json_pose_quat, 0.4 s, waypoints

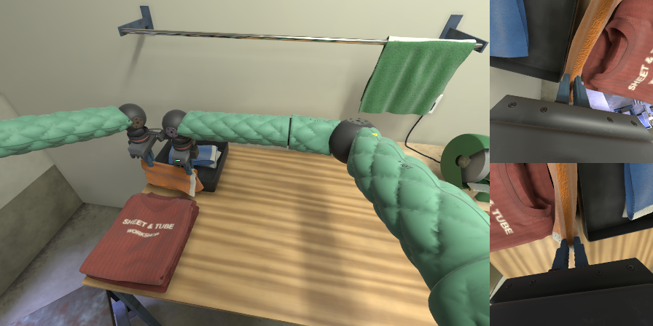R 758 211 956, 7 -2 -100, 99 -15 7, 11. L 802 370 953, 8 -1 -100, -99 14 -8, 8. Base. Head 0 41. Camera 151 6 1531, 75 0 -66, 0 -100 0
{"right": {"position": [0.758, 0.211, 0.956], "rotation": [0.029, 0.756, 0.653, 0.022], "gripper": 0.011}, "left": {"position": [0.802, 0.370, 0.953], "rotation": [0.027, -0.654, 0.755, -0.028], "gripper": 0.008}, "base": [0.000, 0.000, 0.000], "head": [0.002, 0.716]}

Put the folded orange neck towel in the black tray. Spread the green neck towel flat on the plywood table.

{"right": {"position": [0.774, 0.208, 0.923], "rotation": [0.033, 0.756, 0.653, 0.026], "gripper": 0.008}, "left": {"position": [0.808, 0.369, 0.916], "rotation": [0.030, -0.656, 0.754, -0.028], "gripper": 0.005}, "head": [0.005, 0.717]}
